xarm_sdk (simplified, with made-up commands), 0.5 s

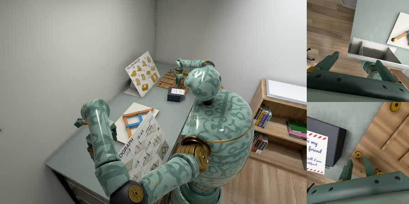R 423 -668 74, 0 1 -100, 70 -71 -1, 32. L 417 342 345, 0 0 -100, 0 -100 0, 110. Base. Camera 63 645 937, 33 -71 -63, -90 -43 1
right.set_servo_cartesian([422.8, -667.6, 74.4, -179.4, -0.3, 44.7])
right.set_gripper_position(246)
left.set_servo_cartesian([417.2, 342.4, 344.8, -180.0, -0.3, 0.0])
left.set_gripper_position(850)
base.move(0.0, 0.0, 0.0)

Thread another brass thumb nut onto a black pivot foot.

right.set_servo_cartesian([424.2, -668.0, 51.3, -179.8, 0.0, 44.7])
left.set_servo_cartesian([417.1, 342.7, 344.8, -180.0, -0.2, 0.0])
base.move(0.0, -0.1, 0.0)
